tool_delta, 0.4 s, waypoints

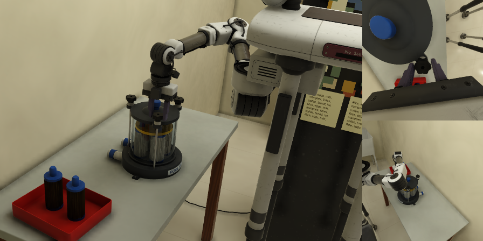R -23 619 1312, 0 100 0, 93 0 -36, 42. Base. Camera 880, 4 43 90, 100 -9 0

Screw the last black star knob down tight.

R500500501501500467509 B500500500
